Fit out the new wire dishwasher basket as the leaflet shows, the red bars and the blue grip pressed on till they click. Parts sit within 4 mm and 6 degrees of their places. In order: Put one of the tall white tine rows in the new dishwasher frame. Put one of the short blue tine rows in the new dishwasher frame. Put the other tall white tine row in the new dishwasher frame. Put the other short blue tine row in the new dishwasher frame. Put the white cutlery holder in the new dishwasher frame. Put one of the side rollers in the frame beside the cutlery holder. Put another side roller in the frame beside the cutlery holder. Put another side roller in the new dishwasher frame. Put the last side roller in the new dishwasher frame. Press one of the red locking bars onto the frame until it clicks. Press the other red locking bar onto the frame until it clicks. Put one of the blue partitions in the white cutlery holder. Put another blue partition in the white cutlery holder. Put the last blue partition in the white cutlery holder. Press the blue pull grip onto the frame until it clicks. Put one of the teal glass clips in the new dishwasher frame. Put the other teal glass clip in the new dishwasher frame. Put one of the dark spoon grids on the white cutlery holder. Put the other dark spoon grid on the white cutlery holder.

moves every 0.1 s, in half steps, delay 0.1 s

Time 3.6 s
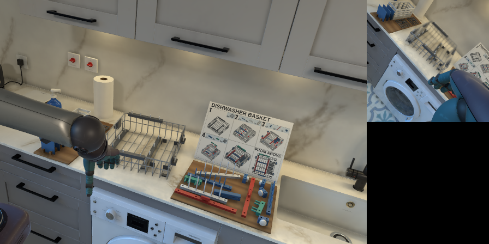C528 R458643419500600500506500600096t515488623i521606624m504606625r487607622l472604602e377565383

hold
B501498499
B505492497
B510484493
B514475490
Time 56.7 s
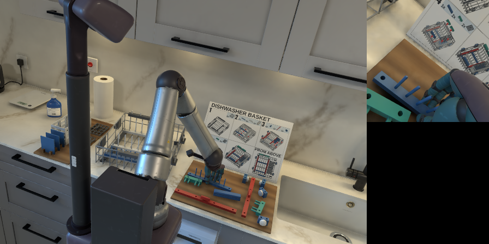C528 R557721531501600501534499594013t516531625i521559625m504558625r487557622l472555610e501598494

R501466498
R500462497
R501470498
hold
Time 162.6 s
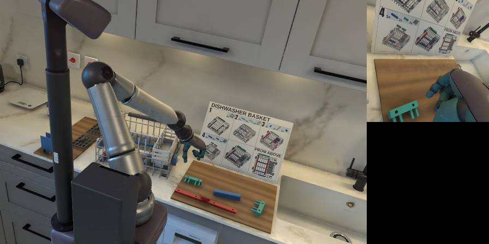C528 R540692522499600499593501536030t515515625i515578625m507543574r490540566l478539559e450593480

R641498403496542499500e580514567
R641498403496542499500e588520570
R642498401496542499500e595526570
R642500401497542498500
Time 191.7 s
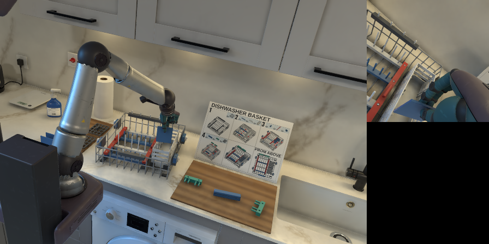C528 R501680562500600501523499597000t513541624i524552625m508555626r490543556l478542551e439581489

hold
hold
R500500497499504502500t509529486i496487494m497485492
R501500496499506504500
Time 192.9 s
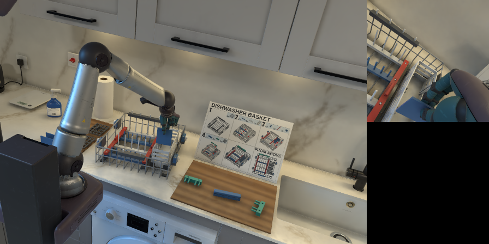C528 R501682562498600500526501597000t513541624i522553625m506554625r490543556l478542551e439582490

hold
hold
R500488497i496486494
R500480497
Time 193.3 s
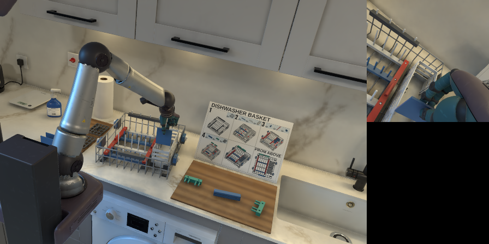C528 R501682562498600500526501597000t514541624i524553625m507554625r490543556l478542551e439582490

R500480497
hold
hold
hold
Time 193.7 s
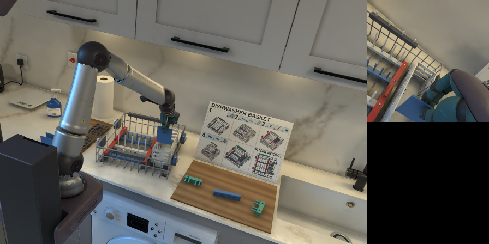C528 R501680562498600500526500597000t514541624i522554625m506554625r490543556l478542551e438581489

R501498496504494501500
R502498494510488503500
R504500491515484503500
R504500491515484503500
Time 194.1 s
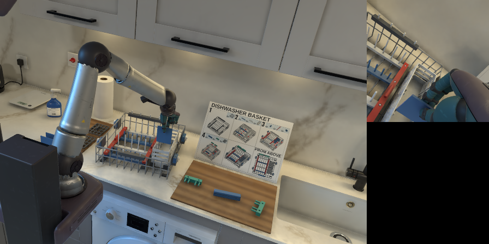C528 R501680561497600504521497598000t514541624i522554625m506554625r490543556l478542551e440582488

R503500492512488501500
R501498496
hold
hold
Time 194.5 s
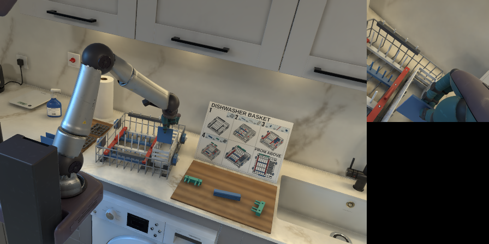C528 R502680561496600509516492598000t514541624i522554625m506554625r490543556l478542551e443582487

hold
R500500497
R500502497
R500510497
R500516497
hold
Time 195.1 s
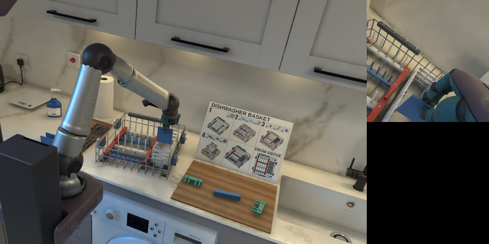C528 R502681561496600509516492598000t514541624i522554625m506554625r490543556l478542551e443582487

R500508497
hold
hold
hold
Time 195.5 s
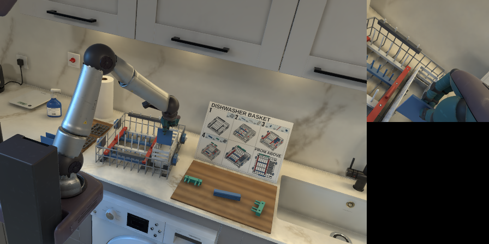C528 R502682561496600509516492598000t514541624i522554625m506554625r490543556l478542551e444582488

R500520497
R498542499
R498564499
R498574499
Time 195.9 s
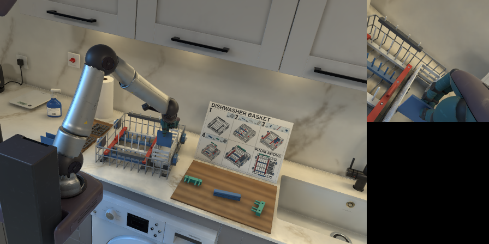C528 R502688561496600509516492598000t514541624i522554625m506554625r490543556l478542551e446584489

R500578497
R499578494
R498566496
R498550496
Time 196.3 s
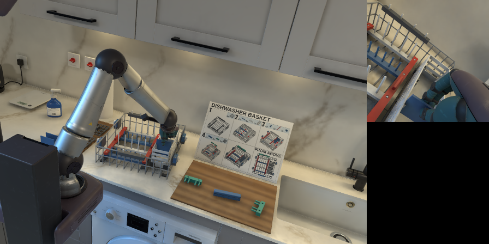C528 R502701561496600509516492598000t514541624i522555626m506554625r490543556l478542551e453588493

R498530496
hold
hold
hold
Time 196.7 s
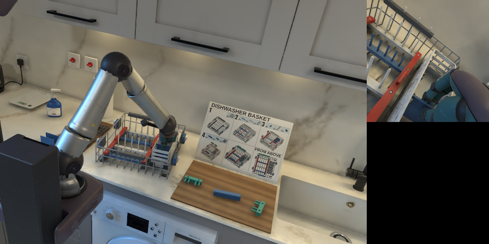C528 R502704561496600509516492598000t514541624i522555626m506554625r490543556l478542551e455589494

hold
Rt505515495i499492497m499492496
Rt500499500i500499500m500499500
Rt500498500i500502500m500502500
Rt500496500i500504500m500504500
Rt501492499i500508499m500508499r500499502l500499501
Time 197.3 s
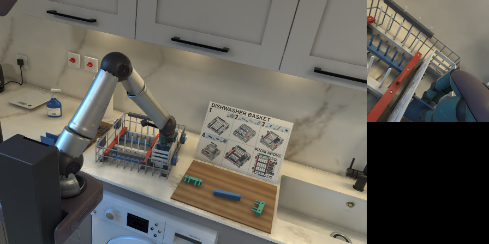C528 R501704561496600509516492598004t514539625i522558626m506557626r490543556l478542551e455589494

Rt501493500i500507499m500507499r500500504l501498505
Ri501503500m500503500r500499504l501499504
Ri501499500r500497504l501498504
Rr500498504l500499504
